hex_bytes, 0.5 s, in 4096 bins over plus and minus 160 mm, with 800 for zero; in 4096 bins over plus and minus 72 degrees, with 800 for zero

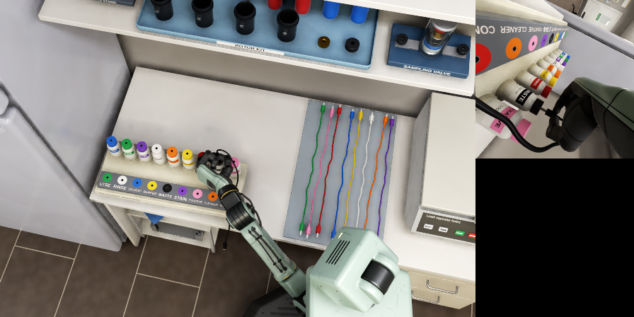R -94 1608 741, 20 21 96, -98 4 19, 0, tips 23 43 129, 24 68 132, 8 54 76, -14 52 67. Base. Camera 2530, -2 91 41, 100 2 0

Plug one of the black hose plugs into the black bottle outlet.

84E7FE80E800800800FFF800800800800800800800800800800800800800800800
